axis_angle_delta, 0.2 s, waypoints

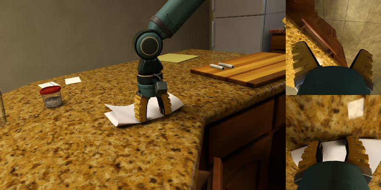R 620 -402 15, 0 0 -100, 100 -1 0, 52. L 536 -27 233, 0 0 -100, 0 100 0, 87. Camera 870 108 276, -38 -86 -33, -90 43 -10

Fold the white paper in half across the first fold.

right position: 1.4 0.1 2.2; rotation: 0.52 -0.84 0.18 0.1; gripper: 6.0
left position: 0.0 0.0 0.0; gripper: 8.7
